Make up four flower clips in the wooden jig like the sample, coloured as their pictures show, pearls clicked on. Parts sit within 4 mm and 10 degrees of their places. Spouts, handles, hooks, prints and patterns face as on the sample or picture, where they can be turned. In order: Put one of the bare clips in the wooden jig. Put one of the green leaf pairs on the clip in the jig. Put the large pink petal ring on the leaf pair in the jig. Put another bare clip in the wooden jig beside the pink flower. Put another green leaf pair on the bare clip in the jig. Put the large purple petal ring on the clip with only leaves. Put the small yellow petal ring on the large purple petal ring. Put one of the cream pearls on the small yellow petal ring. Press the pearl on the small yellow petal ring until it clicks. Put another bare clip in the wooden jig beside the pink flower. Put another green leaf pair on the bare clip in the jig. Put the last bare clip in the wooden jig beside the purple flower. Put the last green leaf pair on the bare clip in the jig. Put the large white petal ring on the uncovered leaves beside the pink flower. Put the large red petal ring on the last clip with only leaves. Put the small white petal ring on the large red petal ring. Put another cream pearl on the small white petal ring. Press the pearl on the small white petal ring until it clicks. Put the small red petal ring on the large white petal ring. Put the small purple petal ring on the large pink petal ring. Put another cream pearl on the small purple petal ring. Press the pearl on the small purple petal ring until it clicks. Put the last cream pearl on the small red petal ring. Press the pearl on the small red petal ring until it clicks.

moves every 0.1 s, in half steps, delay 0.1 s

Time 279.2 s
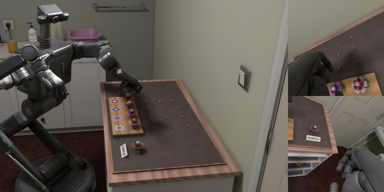C526 R411664563500600500589500455014t517527606i518567608m506543574r490540566l479539560e322651551 L486679603500600500411500455028t516483607i516423608m506457574r490460566l479461560e449642670

hold
hold
hold
hold
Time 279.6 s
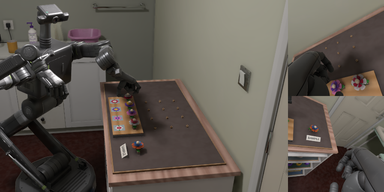C526 R411664563500600500589500455014t517527606i518567608m506543574r490540566l479539560e322651551 L486679603500600500411500455028t516483607i516423608m506457574r490460566l479461560e449642670

hold
hold
hold
hold
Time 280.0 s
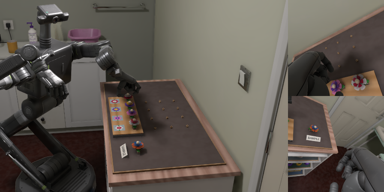C526 R411664563500600500589500455014t517527606i518567608m506543574r490540566l479539560e322651551 L486679603500600500411500455028t516483607i516423608m506457574r490460566l479461560e449642670

hold
hold
hold
hold
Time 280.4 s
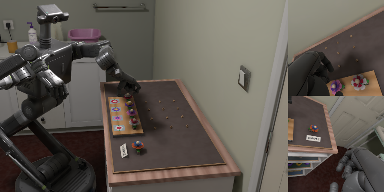C526 R411664563500600500589500455014t517527606i518567608m506543574r490540566l479539560e322651551 L486679603500600500411500455028t516483607i516423608m506457574r490460566l479461560e449642670

done
